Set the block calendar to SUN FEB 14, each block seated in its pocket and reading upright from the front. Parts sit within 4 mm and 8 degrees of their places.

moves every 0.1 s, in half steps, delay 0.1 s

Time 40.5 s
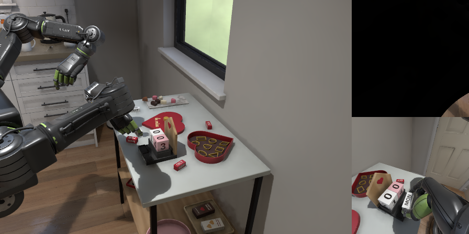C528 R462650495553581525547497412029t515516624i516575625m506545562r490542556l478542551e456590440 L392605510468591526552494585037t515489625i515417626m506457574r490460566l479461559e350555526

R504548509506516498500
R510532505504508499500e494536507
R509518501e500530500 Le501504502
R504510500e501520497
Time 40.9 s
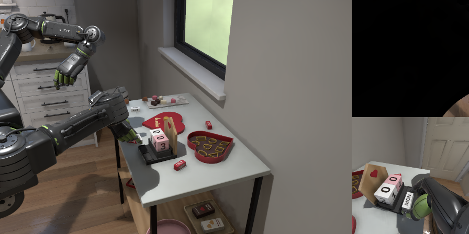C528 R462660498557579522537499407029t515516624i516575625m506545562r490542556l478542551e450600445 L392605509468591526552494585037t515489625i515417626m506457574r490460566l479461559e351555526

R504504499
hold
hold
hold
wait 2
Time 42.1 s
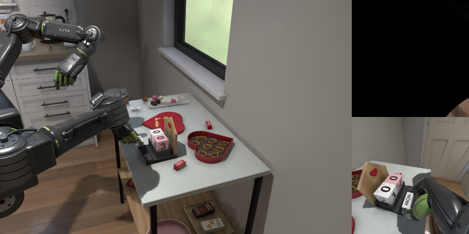C528 R463661498557579522537499407029t515516624i516575625m506545562r490542556l478542551e451602445 L392605509468591526552494585037t515489625i515417626m506457574r490460566l479461559e350556527

R513512501504498499500e505518496
R520518501505498496500e509530490
R515522499e505530492
R508520499e500524496
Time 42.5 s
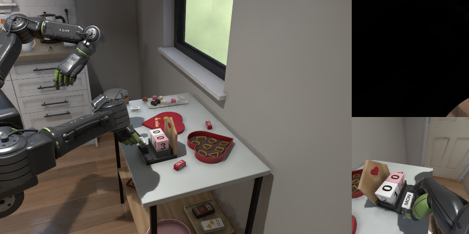C528 R466664498558578524538501408029t516516624i516575625m506545562r490543556l478542551e452607444 L392604509468591526552494585037t515489625i515417626m506457574r490460566l479461559e350556527

R504514499e497520499
R499510498e499518496
R499512498e497518497
R501512497e499516496
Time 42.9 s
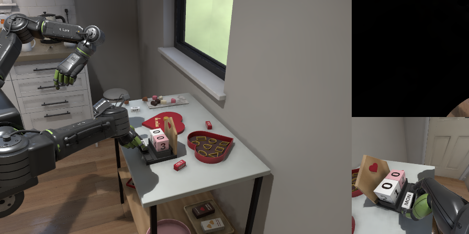C528 R467667498558578525538501408029t516516624i516575625m506545562r490543556l478542551e452610443 L392604509468591526552494585037t515489625i515417626m506457574r490460566l479461559e350555527

R501506497e500512496
R499504498t501513498i501488498e497512499
Rt500502500i500498500
R499500498t500498500i500502500
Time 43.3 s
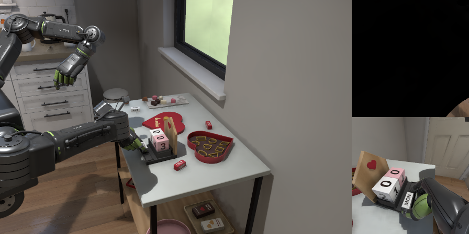C528 R467669498558578524538500408029t516516624i516575625m506545562r490543556l478542551e451614443 L392604509468591526552494585037t515489625i515417626m506457574r490460566l479461559e350556527

Rt500496500i500503500
Rt500493500i500508500m500500502r500499501l500499501
Ri500508500m500499506r500498504
Rt499497500m500498507l500499504
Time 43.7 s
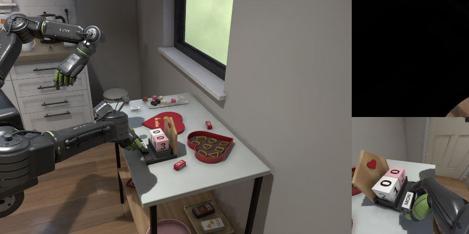C528 R467670498558578524538500408036t516511624i516579625m506545563r490543556l478541551e451614443 L392605510468591526552494585037t515489625i515417626m506457574r490460566l479461559e350556527

Ri499502500m500499507r500499507
Rm500500506l501499506
Rr500500504
Rr500500502l501499504
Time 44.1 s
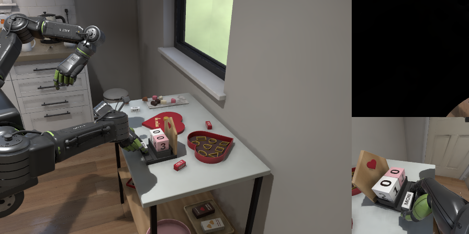C528 R467670498558578524538501408041t515508624i515585625m506543572r490540563l478540555e451614443 L392605509468591526552494585037t515489625i515417626m506457574r490460566l479461559e350555527

Rm500500501r500500502l500500502
hold
R501494497
R500484496e503486501
R498470494e505468502
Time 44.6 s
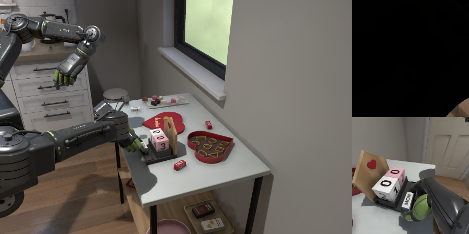C528 R467669499558578524538501408041t515508624i515585625m506543574r490541566l479539559e451614443 L392605509468591526552494585037t515489625i515417626m506457574r490460566l479461559e350555527

R493454494e504450505
R488440490e506436500
R482426475e511416494 Le500500500
R485424454500500500500e519410482 L507502495500502500500t500505500i500495500
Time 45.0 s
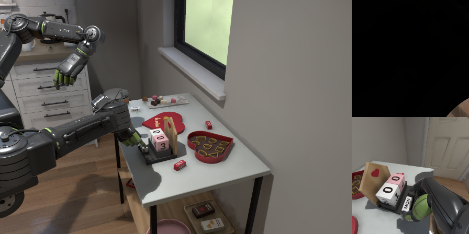C528 R465658497558577525538501408041t515508624i515585625m506543574r490541566l478539559e454598443 L392605510468591526552494585037t515489625i515417626m506457574r490460566l479461559e350556527

R497434430e533418464 L521514494499506498500
R510450413e541428450 L538528492501514497500
R517462404e535420444 L548538492502526499500
R519466403e522410440 L552540491502532499500
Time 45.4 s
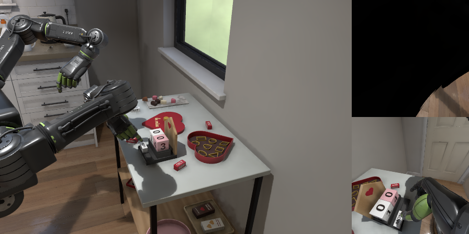C528 R465645482558577526539502408041t515508624i515585625m506543574r490541566l478539559e461580432 L397609509471591528559494581044t515494625i515413626m506457574r490460566l479461559e359558525

R519468403e515416439 L552540491501534497500e562510479
R519470403e523440431 L550542492501536497500e563502468
R521472402e524452427 L550542492504536499500
R523474402e514446424 L553542493504536500500
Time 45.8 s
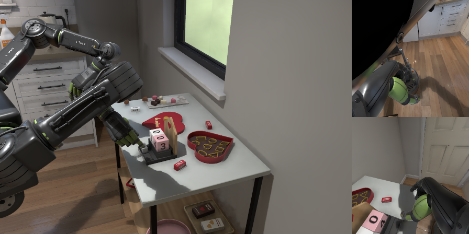C528 R468639463558577526539502408041t515508624i515585625m506543574r490541566l479539559e465567421 L408618508479592534576493565044t515494625i515413626m506457574r490460566l479461559e369559521

R523472403e514454418 L555542492506536500500
R520474411 L553544493506536500500
R515480426 L551544494507534502500
R511484449 L551542494507534502500
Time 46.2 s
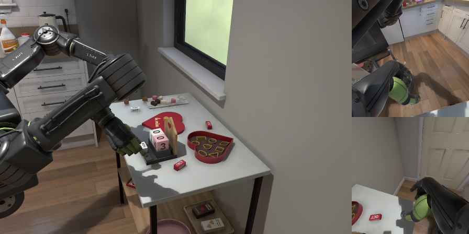C528 R474633440558578526539502408041t515508624i515585625m506543574r490541566l479539559e469557399 L422629507490590543592492539044t515494625i515413626m506457574r490460566l479461559e386566513

R504492477 L549544494508536503500
L550544496510536503500e547544472
R496498501 L549544499510534503500e543558479
L548546497510534505500e537564480
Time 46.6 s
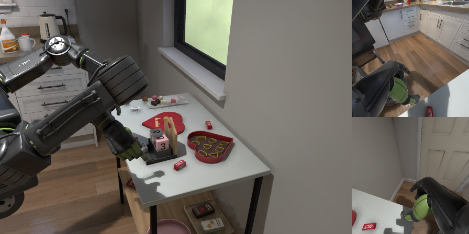C528 R475632436558578525538502408041t515508624i515585625m506543574r490541566l479539559e470556396 L435639505500587550599493512044t515494625i515413626m506457574r490460566l479461559e396576506

L548546497512534504500e538558471
L544546498512532504500e531548469
L535544502510528505500e525548476
L526540505510524505500e516548485
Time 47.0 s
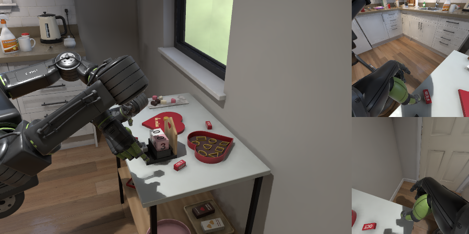C528 R475632436558578525538501408041t515508624i515585625m506543574r490541566l479539559e470557396 L445648505508583555599497490044t515494625i515413626m506457574r490460566l479461559e402585501

L514534510507516502500e509538495
R498498501 L504526511504508500500e501528502
L499518509502504499500e503518501
L498510505e501510502
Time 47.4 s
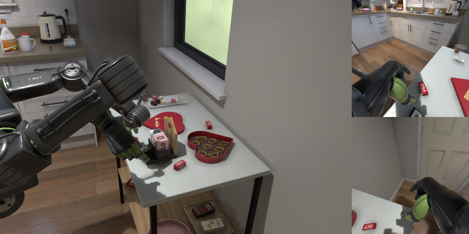C528 R475632436558578525538501408041t515508624i515585625m506543574r490541566l478539559e470557396 L449657507513580558597500477044t515494625i515413626m506457574r490460566l479461559e404594500

Le501508502
L498500501
hold
hold
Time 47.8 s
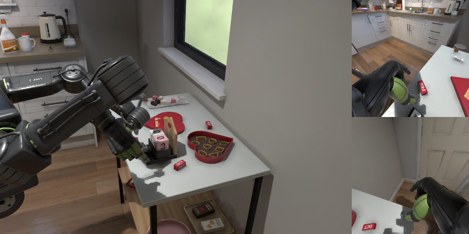C528 R475632436558578525538501408041t515508624i515585625m506543574r490541566l478539559e470557396 L449658507514580558597500477044t515494625i515413626m506457574r490460566l479461559e404595500

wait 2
R494498502
hold
R496496501
hold
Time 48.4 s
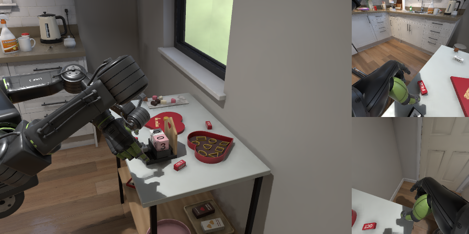C528 R475632436558578525538501408041t515508624i515585625m506543574r490541566l479539559e470556396 L449658507514580558597500477044t515494625i515413626m506457574r490460566l479461559e404595500

hold
L499518515e500522504
Re500500500 L503540531e497548508
L505554537e496560506
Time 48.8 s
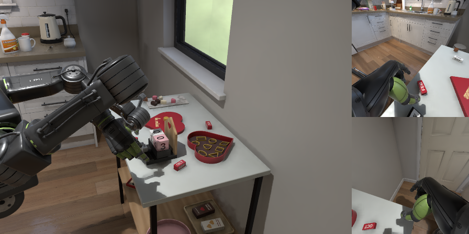C528 R475632436558578525538502408041t515508624i515585625m506543574r490541566l478539559e470556396 L450661510514580558597500477044t515494625i515413626m506457574r490460566l479461559e404600501

L505554535t500498500i500502500e498558501
L502542527t500495500i500504500e494550502
L500530517502502499500t500496500i500503500e496540500
L499516509t500489500i500510500e496526500
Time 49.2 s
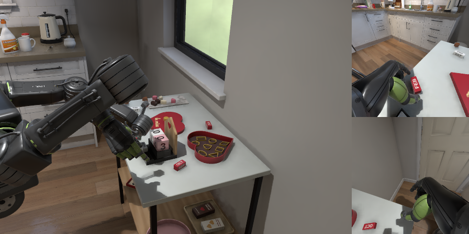C528 R475632436558578525538501408041t515508624i515585625m506543574r490541566l479539559e470556396 L451671516514581558597500477041t515492625i515414626m506457574r490460566l479461559e403609501

L499506503500500500500t500499500i500501500e500516496
Lt500492499i501508499m500500498r500500499l500500499
L496498501t500498500i500506500m500500501r500500501l501500500
Lt500497500i500505500m500500501
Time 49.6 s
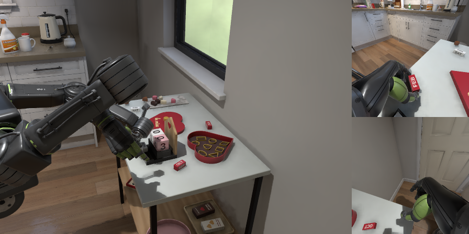C528 R475632436558578525538502408041t515508624i515585625m506543574r490541566l478539559e470556396 L452674517514580558597500477032t515486624i515420626m506457574r490460566l479461559e403613501

L498498501t500496500i500504500m500500501r499500500
Lt501487498i502511498m500500497r500500497l500500498
Lt501480496i502519496
L497496499t501480496i502519496m500500497r500500497l500500497
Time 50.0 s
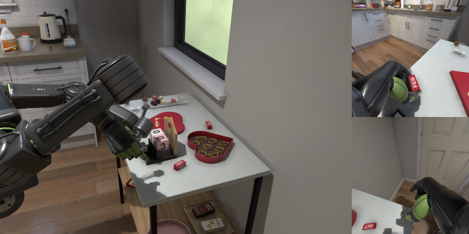C528 R475632436558578525538501408041t515508624i515585625m506543574r490541566l479539559e470556396 L452674517514580558597500477029t515484624i515423626m506457574r490460565l479461559e403613501

L496478500t501479496i502521496m500500497r500500497
L496458500499498496500i502521495m500500497r500500497l501499498e499464513
L499454496497490486500m500500497r500500497l501499498e496458517
L501458491496484478500m500500497r500500497l500499498
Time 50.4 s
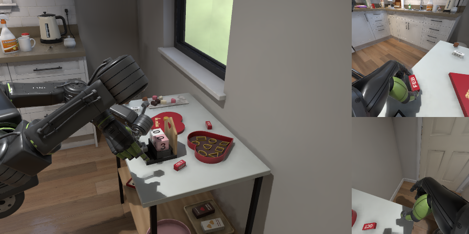C528 R475632436558578525538501408041t515508624i515585625m506543574r490541566l479539559e470556396 L451669517514580558597499477028t515483624i515424625m506457569r490460562l479460556e402609503

L502466489495480474500
L501476487492478473500i503520496m500500497r500499497l500500498
L503482484489478472500
Re501500502 L504484481489478472500m500500497l500499498e489476517
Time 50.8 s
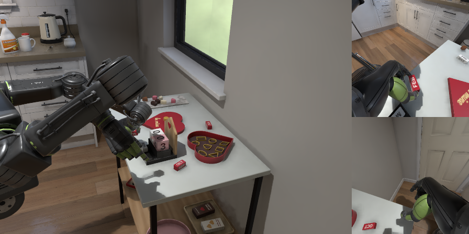C528 R475632436558578525538502408041t515508624i515585625m506543574r490541566l478539559e470557396 L452662515521580557598480492028t515483624i515424625m506456566r490460559l479460553e400604507

Re501500504 L503486480489478472500e490462514
L502486478489478472500m500499498r499499499l500499499e489466515
L502488478489478472500e486484518
L505490479488480473500e482500522
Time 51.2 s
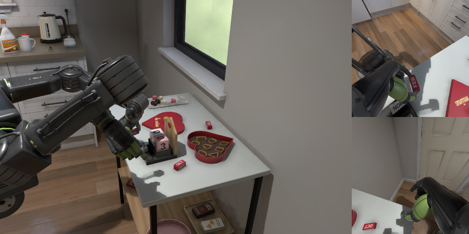C528 R475632436558578525538501408041t515508624i515585625m506543574r490541566l479539559e470556396 L454659510528579555591460511028t515483624i515424625m506456563r490459557l478459552e398598511

L505490479488480473500m500499500r500498499
L505490479486478473500
L502492478486478473500
L504490477486480473500
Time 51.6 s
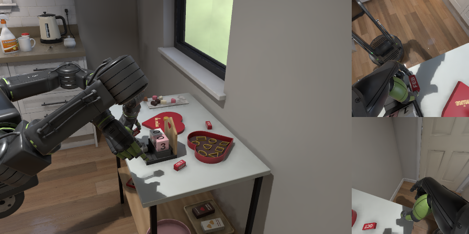C528 R475632436558578525538501408041t515508624i515585625m506543574r490541566l478539559e470556396 L456657505536577552578444530029t515483624i515424625m506455562r490457556l478458551e394598515

L504492477486480473500
L505492479484480474500
L505492479484480474500
L504494477482480475500
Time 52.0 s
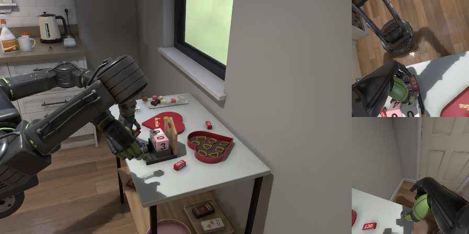C528 R475632436558578525538501408041t515508624i515585625m506543574r490541566l479539559e470556396 L457656500543576550559435548029t515483624i515424625m506455563r490457556l478458551e389599520

L504494477482482475500e475528520
L506494476482482475500e479528517
L506494476482480475500
L505494479482480475500
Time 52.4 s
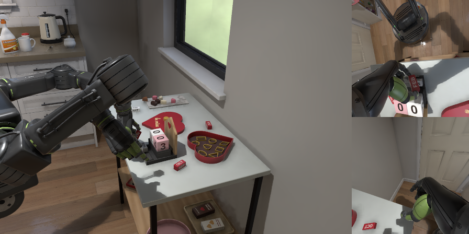C528 R475632436558578525538501408041t515508624i515585625m506543574r490541566l479539559e470556396 L459654494550573546535434566029t515483624i515424625m506455563r490457556l478458551e383604525

L504494477480482475500
L506494476480482475500
L506496476478482476500t503479496
L506496476478482476500
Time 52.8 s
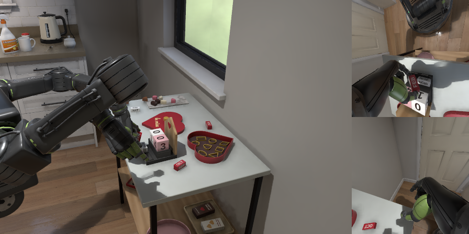C528 R475632436558578525538501408041t515508624i515585625m506543574r490541566l479539559e470556396 L461653489557570543512441580029t515483624i515424625m506455563r490457556l478458551e378610528

L507496478478482476500
L506496476478484476500
L507498478476484477500
L507498478476484477500
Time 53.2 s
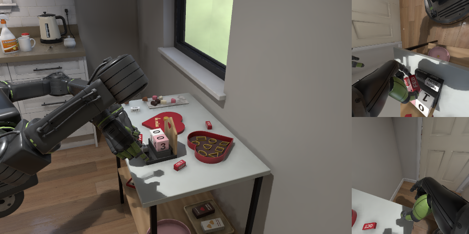C528 R475632436558578525538501408041t515508624i515585625m506543574r490541566l479539559e470556396 L463653484563567540494454588029t516483624i515424625m506455563r490457556l478458551e374615530

L509502478477484479500
L509504479477484479500
L510508481474484478500
L510514488475484479500
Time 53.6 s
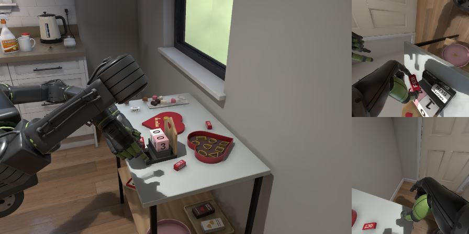C528 R475632436558578525538501408041t515508624i515585625m506543574r490541566l478539559e470556396 L466654479569563535474476594029t516483624i515424625m506455563r490457556l478458551e368627529

L509518495478486482500e478546491
L508518499481490484500t501478496e478540493
L507518502487492488500e482534492
L505516502491494493500
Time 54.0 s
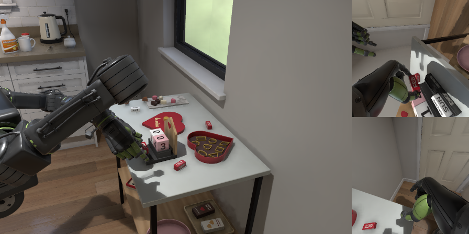C528 R475632436558578525538501408041t515508624i515585625m506543574r490541566l479539559e470557396 L468657478573560532464494593029t516483624i515424625m506455563r490457556l478458551e365634528

L504512500496498495500t501479496
L504510500499500496500
Lt500480496
hold
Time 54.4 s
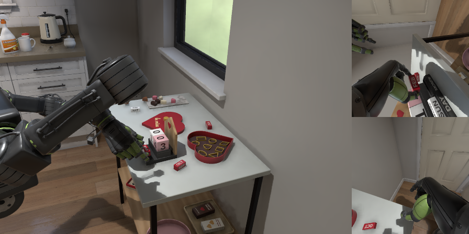C528 R475632436558578525538501408041t515508624i515585625m506543574r490541566l478539559e470556396 L470660478575559531462500592029t516483624i515424625m506455563r490457556l478458551e363638526

hold
Lt501481496i502519496
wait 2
L499498498
Lt502479496i502520496
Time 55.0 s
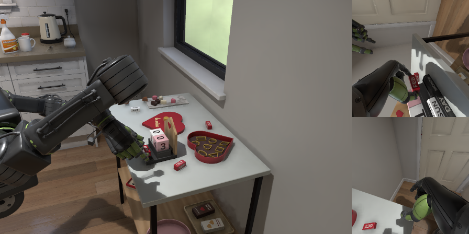C528 R475632436558578525538501408041t515508624i515585625m506543574r490541566l479539559e470556396 L470660478575559531462500592029t515483624i516424625m506455563r490457556l478458551e363638526

hold
hold
L503504503493500498500
L507510508489498498500
L506516511492498497500
